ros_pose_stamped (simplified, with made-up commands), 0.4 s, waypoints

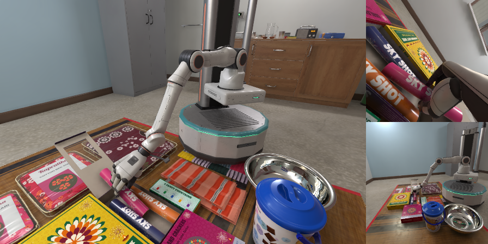R 363 -714 84, -8 -39 -92, 68 -70 23, 26, tips 21 32 177, 21 97 178, 9 62 105, -14 57 94, -31 55 85. Camera 987 -626 709, -86 28 -42, 30 95 2
pose: {position: {x: 0.3626, y: -0.7138, z: 0.0844}, orientation: {x: 0.915, y: 0.350, z: -0.108, w: 0.170}}
gripper: {position: 0.0262}
thumb: {thumb_x: 0.0213, thumb_y: 0.0317, thumb_z: 0.1765}
index: {index_x: 0.0213, index_y: 0.0967, index_z: 0.1784}
middle: {middle_x: 0.0091, middle_y: 0.0616, middle_z: 0.1054}
ring: {ring_x: -0.0143, ring_y: 0.0574, ring_z: 0.0940}
little: {little_x: -0.0306, little_y: 0.0552, little_z: 0.0846}

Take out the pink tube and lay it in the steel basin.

pose: {position: {x: 0.3643, y: -0.7068, z: 0.0987}, orientation: {x: 0.916, y: 0.352, z: -0.086, w: 0.173}}
gripper: {position: 0.0083}
thumb: {thumb_x: 0.0225, thumb_y: 0.0539, thumb_z: 0.1715}
index: {index_x: 0.0238, index_y: 0.0779, index_z: 0.1727}
middle: {middle_x: 0.0092, middle_y: 0.0616, middle_z: 0.0982}
ring: {ring_x: -0.0142, ring_y: 0.0574, ring_z: 0.0878}
little: {little_x: -0.0294, little_y: 0.0566, little_z: 0.0792}
